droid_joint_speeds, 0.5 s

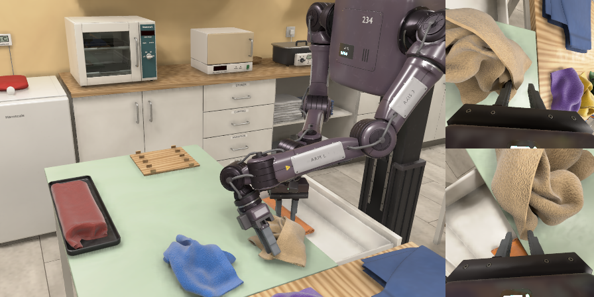R joints 2 -5 -47 83 35 -87 -55, 363 41 816, 0 0 -100, 92 -38 0, 32. L joints 33 1 -28 47 -28 -105 -137, 504 185 836, -27 50 -82, 16 86 48, 35. Torso joints 856. Base. Camera 1042 944 1482, -42 -82 -38, -89 45 2

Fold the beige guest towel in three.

[0.00, 0.00, 0.00, 0.00, 0.00, 0.00, 0.00, 0.77, -0.05, 0.02, 0.03, 0.08, -0.02, -0.03, 0.01, 0.75, 0.000, 0.000, 0.000, 0.000]
